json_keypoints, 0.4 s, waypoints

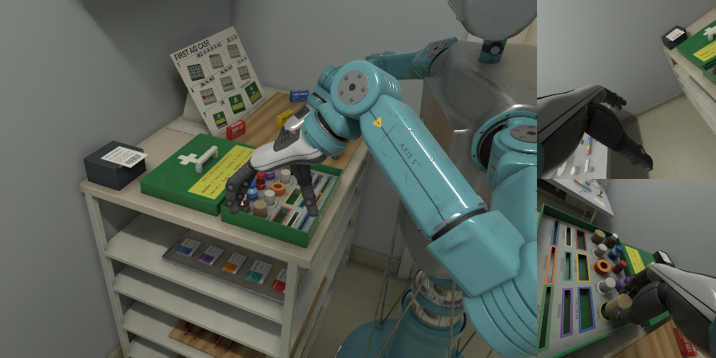R 424 -205 86, 0 0 -100, 88 47 0, 28, tips 14 28 126, 23 70 126, 4 71 126. L 441 321 293, 0 0 -100, -100 0 0, 96, tips 15 12 123, 21 -106 124, 4 -106 125. Base. Camera 408 834 680, 7 -83 -55, -99 -11 4
{"right": {"points": [424.5, -205.6, 206.0, 403.4, -216.4, 85.9, 445.5, -194.2, 86.0], "thumb": [13.7, 27.7, 125.8], "index": [23.3, 69.8, 126.4], "middle": [3.7, 70.7, 125.8]}, "left": {"points": [440.9, 320.5, 413.1, 382.9, 320.6, 293.1, 498.9, 320.6, 293.1], "thumb": [15.2, 12.0, 123.1], "index": [21.2, -105.7, 124.2], "middle": [4.1, -106.2, 125.3]}, "base": [0.0, 0.0, 0.000]}

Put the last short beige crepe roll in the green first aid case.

{"right": {"points": [424.3, -206.1, 201.1, 409.9, -213.3, 81.1, 439.0, -197.9, 81.2], "thumb": [14.5, 39.2, 123.3], "index": [22.7, 64.7, 125.5], "middle": [3.8, 65.2, 124.4]}, "left": {"points": [441.0, 320.8, 412.9, 383.0, 320.8, 292.9, 499.0, 320.8, 292.9]}, "base": [-0.1, 0.0, 0.000]}
